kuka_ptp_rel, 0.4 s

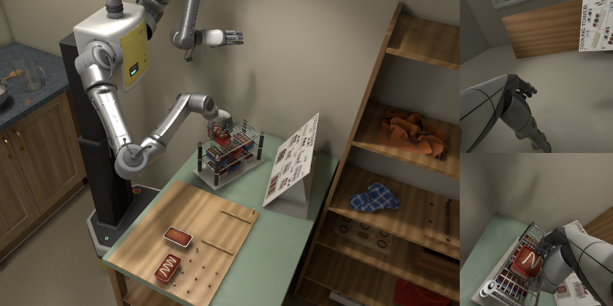R joints 38 45 -50 131 49 -71 21, 515 -73 245, 0 0 -100, 53 85 0, 49, tips 13 17 134, 25 82 135, 7 83 135, -11 84 131. L joints 144 24 -128 139 -107 101 -73, 456 231 515, 31 88 -37, -92 18 -35, 104, tips 9 10 133, 25 -112 135, 6 -113 135, -11 -113 131. Torso joints 931. Camera 836 -1297 1245, -16 74 -66, 96 27 7

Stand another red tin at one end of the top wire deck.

R: PTP_REL {A1 -0.23, A2 -0.17, A3 -0.30, A4 -0.20, A5 -0.56, A6 0.10, A7 -0.11}
R: GRIP(34.4)
L: PTP_REL {A1 -0.02, A2 0.03, A3 -0.05, A4 -0.02, A5 -0.06, A6 -0.03, A7 -0.04}
